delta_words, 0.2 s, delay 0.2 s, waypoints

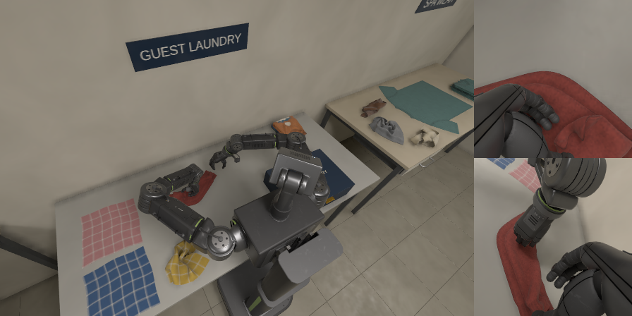R -57 965 725, 0 100 0, -99 0 -15, 37, tips 13 15 105, 18 64 105, 3 64 105, -11 65 102, -23 66 92. L -234 1070 619, -74 67 0, -67 -74 -5, 37, tips 13 -15 105, 17 -65 106, 4 -64 105, -10 -65 102, -23 -66 92. Base. Camera 1116, 4 77 64, 100 -5 0

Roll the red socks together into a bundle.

R near 1 tipaway 0 close 1t500499500i500500500m500499500r500500500l500500500 L left 1 up 40 tipaway 2 ccw 4 tipright 11 open 1t500500500i500500500m500500500r500500500l500500500 B500500499
